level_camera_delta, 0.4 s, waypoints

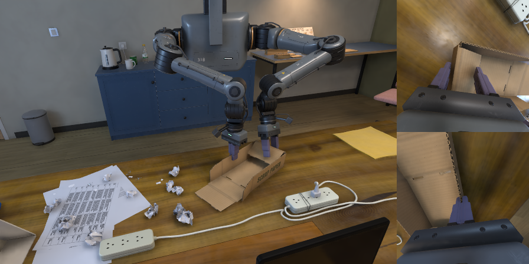R 121 563 875, -1 100 -2, -67 1 74, 2. L 282 564 895, 8 93 -37, -73 -20 -66, 55. Base. Camera 624, -2 45 89, 100 4 0

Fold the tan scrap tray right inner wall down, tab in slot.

R496509499498500502498 L514519495499497471499 B500500500
